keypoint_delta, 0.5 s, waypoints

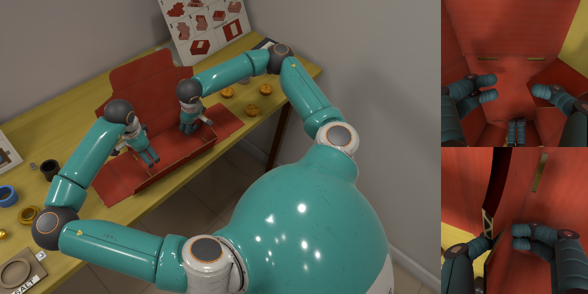R -47 879 808, 4 95 31, -56 28 -78, 0, tips 0 -13 130, 12 3 125, -12 3 129. L -186 840 645, 14 97 22, -64 -8 76, 44, tips 0 31 129, 12 -31 131, -12 -30 131. Base. Camera 883, 4 78 63, 100 -5 0

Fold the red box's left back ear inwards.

R497516503507498507502501500t500508496i500500503m500498499 L511503536497503491491501497t500499500i500503500m500502500 B500500500
